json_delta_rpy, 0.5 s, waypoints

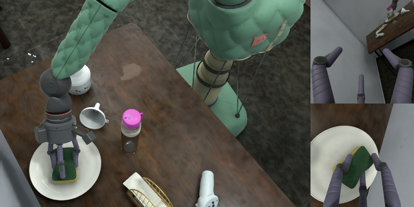R 348 -835 42, 60 -22 -77, 73 -26 64, 55. L 559 105 259, 24 -97 -7, -95 -23 -21, 102. Camera 671 -802 890, -42 30 -86, 43 90 10

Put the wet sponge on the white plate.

{"right": {"position": {"x": -0.1, "y": 0.4, "z": -1.1}, "rotation": {"roll": 0.6, "pitch": -0.1, "yaw": -0.6}, "grip": 0.86}, "left": {"position": {"x": 0.1, "y": 0.2, "z": 0.0}, "rotation": {"roll": -0.1, "pitch": -0.1, "yaw": 0.0}}}
